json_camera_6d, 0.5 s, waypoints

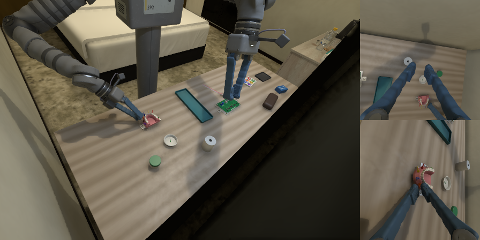R -184 -17 732, 60 54 59, 75 -11 -66, 6. L 160 -80 509, -9 90 43, -74 23 -63, 22. Camera 609, 16 -64 -75
{"right": {"position": [-0.184, -0.017, 0.732], "rotation": [0.290, -0.834, 0.469, 0.747, -0.109, -0.656], "gripper": 0.006}, "left": {"position": [0.160, -0.080, 0.509], "rotation": [0.667, 0.374, -0.644, -0.739, 0.225, -0.635], "gripper": 0.022}}

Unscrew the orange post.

{"right": {"position": [-0.188, -0.020, 0.738], "rotation": [0.800, -0.455, -0.392, 0.058, 0.708, -0.704], "gripper": 0.008}, "left": {"position": [0.160, -0.080, 0.509], "rotation": [0.667, 0.374, -0.644, -0.739, 0.225, -0.635], "gripper": 0.022}}
